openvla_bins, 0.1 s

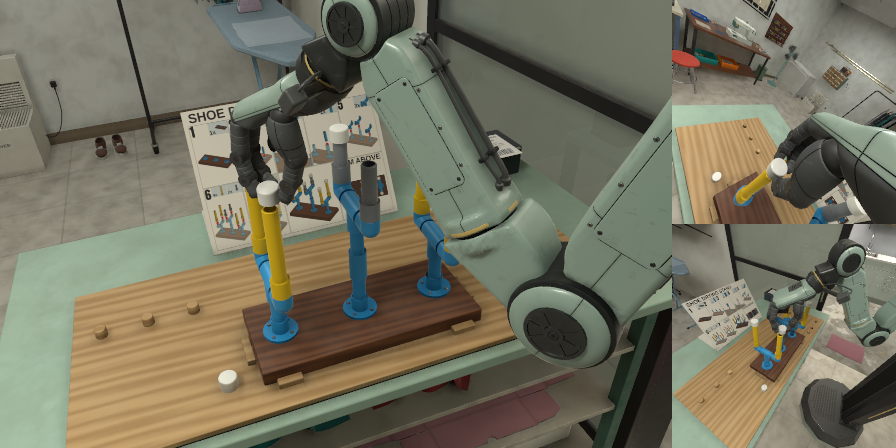R -80 -48 716, -1 81 58, -78 -37 50, 18, tips 18 36 148, 32 77 151, 8 70 149, -13 50 74. Base. Camera 695, -6 -83 -55

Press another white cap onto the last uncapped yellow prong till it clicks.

128 130 130 128 128 128 32 128 128 128 128 128 128 128 128 128 128 128 128 128 128 128
